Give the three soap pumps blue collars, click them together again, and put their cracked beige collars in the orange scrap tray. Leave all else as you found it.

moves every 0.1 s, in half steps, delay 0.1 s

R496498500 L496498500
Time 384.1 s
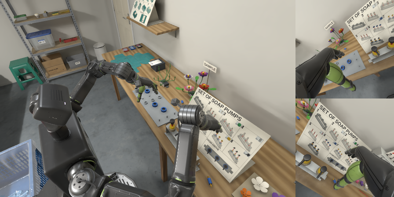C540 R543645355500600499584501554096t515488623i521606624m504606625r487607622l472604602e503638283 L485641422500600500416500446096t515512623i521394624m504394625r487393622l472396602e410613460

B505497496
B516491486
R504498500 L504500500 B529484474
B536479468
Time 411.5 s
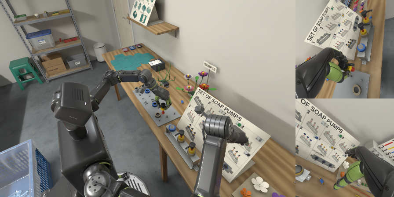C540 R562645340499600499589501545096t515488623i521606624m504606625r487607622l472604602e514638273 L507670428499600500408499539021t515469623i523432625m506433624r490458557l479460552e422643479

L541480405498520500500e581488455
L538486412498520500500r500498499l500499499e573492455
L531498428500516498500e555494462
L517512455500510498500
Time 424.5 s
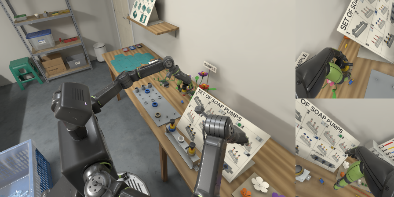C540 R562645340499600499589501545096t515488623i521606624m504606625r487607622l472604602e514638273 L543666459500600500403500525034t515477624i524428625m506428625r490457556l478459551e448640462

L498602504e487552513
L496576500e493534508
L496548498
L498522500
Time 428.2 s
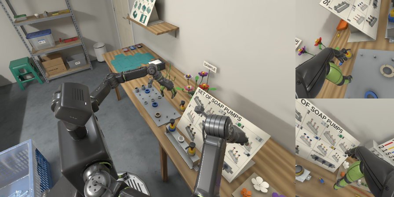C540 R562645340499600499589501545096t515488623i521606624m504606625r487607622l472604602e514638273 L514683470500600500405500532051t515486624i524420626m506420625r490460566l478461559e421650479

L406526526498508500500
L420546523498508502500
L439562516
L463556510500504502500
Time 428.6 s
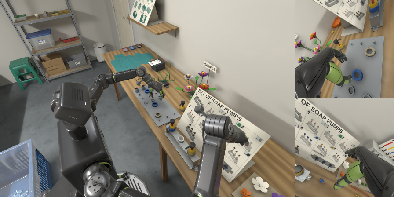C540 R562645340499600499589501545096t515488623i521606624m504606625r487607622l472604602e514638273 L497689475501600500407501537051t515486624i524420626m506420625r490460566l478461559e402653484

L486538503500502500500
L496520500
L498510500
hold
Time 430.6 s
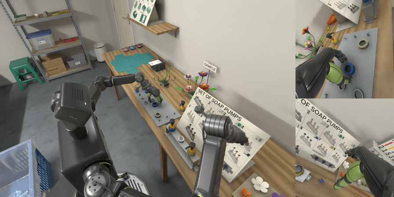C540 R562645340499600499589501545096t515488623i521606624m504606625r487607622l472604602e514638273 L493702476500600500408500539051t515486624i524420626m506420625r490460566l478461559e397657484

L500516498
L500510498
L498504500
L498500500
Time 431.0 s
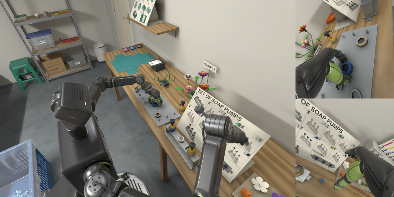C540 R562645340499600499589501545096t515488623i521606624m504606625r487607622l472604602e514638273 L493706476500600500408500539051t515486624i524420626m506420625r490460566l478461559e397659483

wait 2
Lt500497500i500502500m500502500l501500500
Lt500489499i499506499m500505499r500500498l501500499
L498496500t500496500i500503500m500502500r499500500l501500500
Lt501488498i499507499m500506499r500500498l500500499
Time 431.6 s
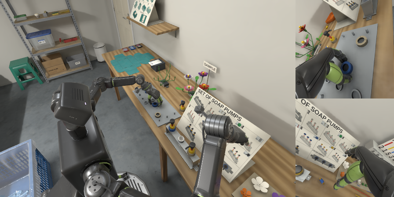C540 R562645340499600499589501545096t515488623i521606624m504606625r487607622l472604602e514638273 L493706476500600500408500539046t515483624i524422626m506422625r490460566l479461559e397659483

Lt500497500i500504500m500509500r500500501l500500501
Li500505500m500510500
Lt500495500i500503500m500501500r500500501
Lt501484497i500506499m500502499r500500497l500500498
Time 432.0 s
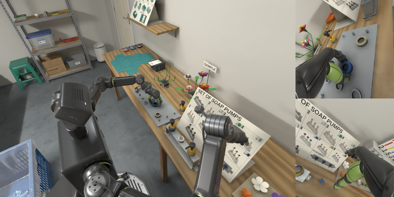C540 R562645340499600499589501545096t515488623i521606624m504606625r487607622l472604602e514638273 L493706476500600500408500539037t515479624i523427625m506428626r490460566l479461559e397659483

Lt501483496m500501498l501500497
Lm500504498
L498488498t501484496i499511498m500509497r500500497l501499497
L498470496
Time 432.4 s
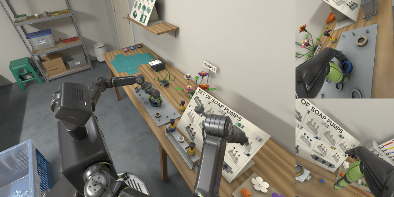C540 R562645340499600499589501545096t515488623i521606624m504606625r487607622l472604602e514638273 L493706476500600500408500539035t515476624i524426626m506425625r490460563l479461557e397659483

L503444490i498512498r500500497l500500498
L507418478t502483496r500499497l500500498e514468503
L515406459500502500500t502482496m499509498l500500498e522464501
L520412437500504500500r500499497l500499498e534472498
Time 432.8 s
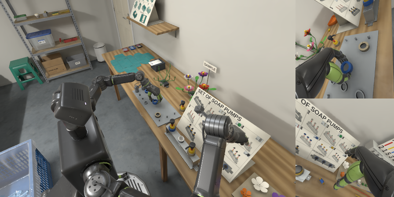C540 R562645341499600499589501545096t515488623i521606624m504606625r487607622l472604602e514639273 L493695474500600500408500539034t515476624i524427626m507427625r490460560l479460554e398655484

L527428422500506500500t502481495l500499498
L532448408500506502500t502480495r500499498
L537462402500506502500i499511498l500499499
L537466400500506500500t502479494i499512497m500509497r499499499l500499499
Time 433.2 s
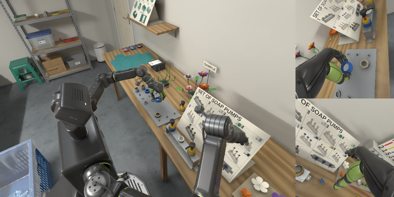C540 R562645340499600499589501545096t515488623i521606624m504606625r487607622l472604602e514638273 L498681461500600500409500541034t515477624i524427626m506427625r490459557l478459552e407650483

L535468400500506498500
L535468400500506498500m500510497r500499499e566476478
L535468398498506500500t502478494
L537468400498506500500i498512497r500499500
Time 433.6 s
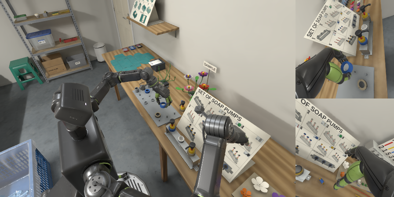C540 R562645340499600499589501545096t515488623i521606624m504606625r487607622l472604602e514638273 L508673437500600500411500546034t515476624i524427625m506427625r490458556l478458551e421646479

L537468400500506500500
L535468400500506500500
L535468400500506498500
L535470402500506498500e566466444
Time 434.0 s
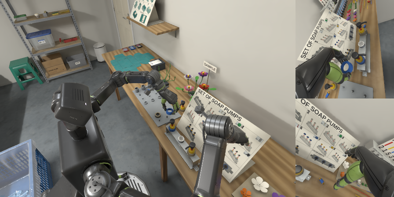C540 R562645340499600499589501545096t515488623i521606624m504606625r487607622l472604602e514638273 L516667415499600500413499550034t515476624i523427625m506427625r490457556l478458551e438641471

L535478402500506498500
L535496404500506500500
L530518418498506500500
L520536441
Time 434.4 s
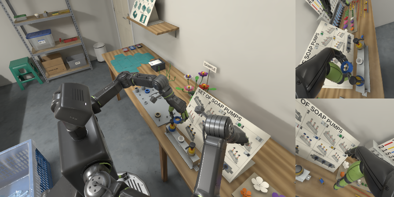C540 R562645340499600499589501545096t515488623i521606624m504606625r487607622l472604602e514638273 L524663394499600500416499554034t515476624i523427625m506427625r490457556l478458551e452635457

L510550465
L503558480500502498500
L501556488
L500544494
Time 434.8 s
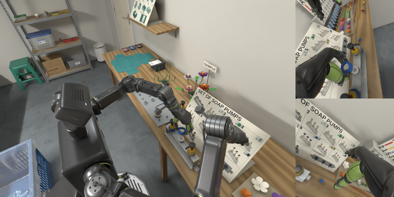C540 R562645340499600499589501545096t515488623i521606624m504606625r487607622l472604602e514638273 L528673384500600500417500555034t515476624i523427625m506427625r490457556l478458551e457640452

L498530500
L498516502
L498506502
hold
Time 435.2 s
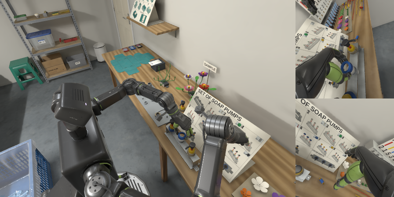C540 R562645340499600499589501545096t515488623i521606624m504606625r487607622l472604602e514638273 L528681384500600500417500556034t515476624i523427625m506427625r490457556l478458551e457645453

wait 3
L496498502
hold
L496498504
hold
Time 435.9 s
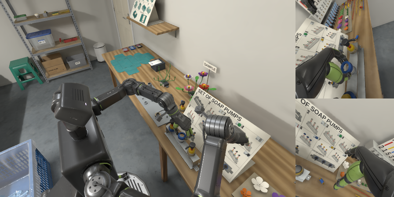C540 R562645340499600499589501545096t515488623i521606624m504606625r487607622l472604602e514638273 L528681384500600500417500556034t515476624i523427625m506427625r490457556l478458551e457645453

hold
hold
L496506500e500498500
L494516500e498500502
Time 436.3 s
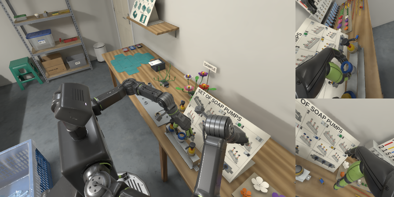C540 R562645340499600499589501545096t515488623i521606624m504606625r487607622l472604602e514638273 L528681384500600500417500556034t515476624i523427625m506427625r490457556l478458551e457645453

L494518502e498510504
L496514502e498510504
L498508502
L498510500
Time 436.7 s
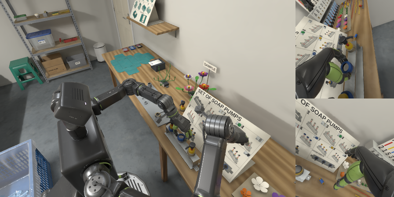C540 R562645340499600499589501545096t515488623i521606624m504606625r487607622l472604602e514638273 L527685384500600500417500556034t515476624i523427625m506427625r490457556l478458551e457646454

L498508500
L498506500
L498502502
hold
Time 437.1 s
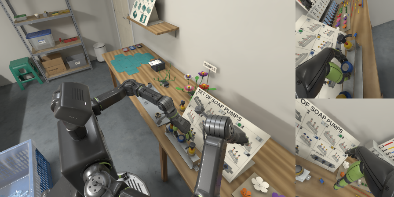C540 R562645340499600499589501545096t515488623i521606624m504606625r487607622l472604602e514638273 L527687384500600500417500556034t515476624i523427625m506427625r490457556l478458551e457647454

hold
L496504500
L496508500t501483496i499510498m501507498
L498506502t500494499i500503500m500503500
Lt500501500i500499500m500499500
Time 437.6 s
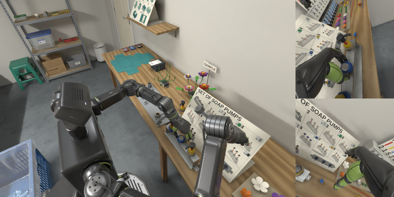C540 R562645340499600499589501545096t515488623i521606624m504606625r487607622l472604602e514638273 L527688384500600500417500556034t515477624i524427625m506427625r490457556l478458551e457648454

Lt500503500i500497500m499497500
Lt500505500i500495500m500495500
Lt500509500i500492500m500492500r500502504l500501504
Lt500507500i500496500m500496500r500501504l500501503
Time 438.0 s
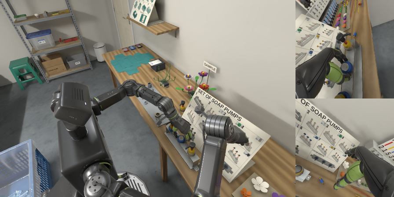C540 R562645340499600499589501545096t515488623i521606624m504606625r487607622l472604602e514638273 L527689384500600500417500556040t515480624i524424625m506424625r490457556l478458551e457648454

Lt500504500m500498500r500502507l501502506
Ll501501503
Lr500500504l500500503
L498494500r500500502l500500502
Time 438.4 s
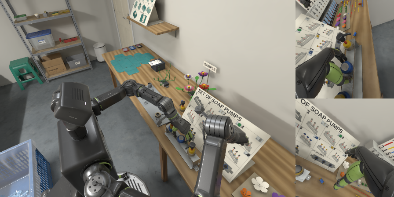C540 R562645340499600499589501545096t515488623i521606624m504606625r487607622l472604602e514638273 L527689384500600500417500556051t515486624i524420625m506420625r490459563l478460556e457648454

L498478500r500500502
L498456504
L501426516500498500500r500500501l501500501
L504404530500496500500t500495500i500505500m501505500r500500501
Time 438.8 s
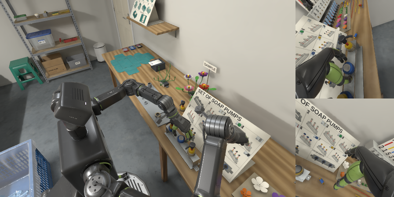C540 R562645340499600499589501545096t515488623i521606624m504606625r487607622l472604602e514638273 L527684384500600500417500556051t515487624i524420625m506420625r490459565l478460558e457646454

L508406553500492500500l501500501
L513420575500490500500t500499500i500501500m500501500
L516440593500488500500t500494499i500503499m500502499r500500499e479472519
L517460603500488500500t500501500i500501500m499500500r500501500e472482524
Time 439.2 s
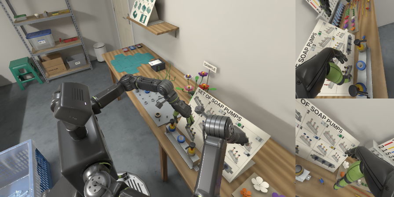C540 R562645340499600499589501545096t515488623i521606624m504606625r487607622l472604602e514638273 L530666395500600500414500551044t515483624i524424626m507424625r490459566l479461559e454638456

L521472610500486500500t500493499i500505499m500505499r500500499l500500499
L521476610500486500500t501486498i499508499m500508499r500500497l500500497
L521478612500486500500t500501500i500499500m500499500r500500501l500500501
L521480610500486500500t500505501i500497501m500497501r500500501
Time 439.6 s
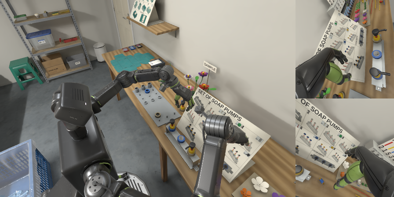C540 R562645340499600499589501545096t515488623i521606624m504606625r487607622l472604602e514638273 L534659418500600499409500542033t515476624i524429625m506428624r490460565l479460558e449635460

L521480612502484498500m500496501r500500502l500500502
L521482612502484498500
L519496608502486500500
L517514599500488500500
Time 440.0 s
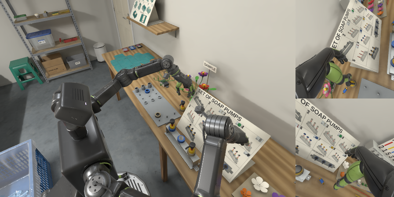C540 R562645340499600499589501545096t515488623i521606624m504606625r487607622l472604602e514638273 L539655442500600499405500532040t515481624i524426625m506425625r490460566l479461560e448634461

L513532577500490498500
L508544553502492498500e500516504
L506554532e500520506
L503558520
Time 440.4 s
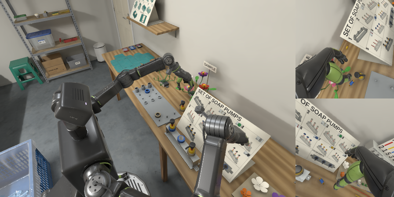C540 R562645340499600499589501545096t515488623i521606624m504606625r487607622l472604602e514638273 L543661459500600499403500525041t515481625i524426626m506425625r490460566l479461560e449636460

L499562512500498500500
L498564506
L498564502
L496562500
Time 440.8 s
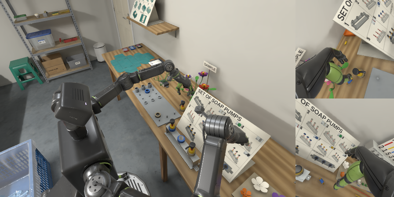C540 R562645340499600499589501545096t515488623i521606624m504606625r487607622l472604602e514638273 L543675462500600500403500524041t515481625i524426626m506425625r490460566l479461560e448643463

L496562500
L498562500
L498562498
L496562500e498528502
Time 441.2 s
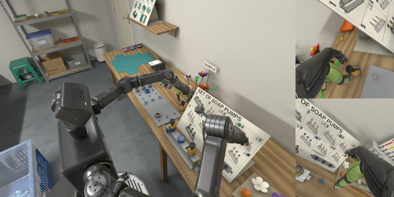C540 R562645340499600499589501545096t515488623i521606624m504606625r487607622l472604602e514638273 L543689462500600500403500524041t515481625i524426626m506425625r490460566l479461560e447651464

L496552500e494520502
L498538500
L498522500
L498510500
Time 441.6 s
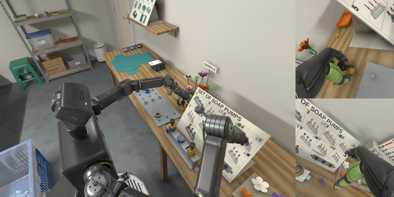C540 R562645340499600499589501545096t515488623i521606624m504606625r487607622l472604602e514638273 L543701462500600500403500524041t515481625i524426626m506425625r490460566l479461560e446656465

hold
hold
hold
L496502500t500495500i500502500m500501500
L494506502t501487498i500506499m500505499r500500498l500500498
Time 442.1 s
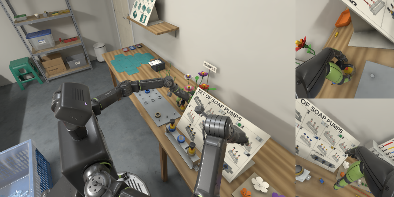C540 R562645340499600499589501545096t515488623i521606624m504606625r487607622l472604602e514638273 L543702462500600500403500524041t515481625i524426626m506425625r490460566l479461560e446657465

L494504502t500489500i500511500m500510500r500500501l500501500
Lt500491500i500512500m500511500r500500501
Lt499503500i500504500r500500501
Lt501486495i499504498m500503498r500500498l500499499
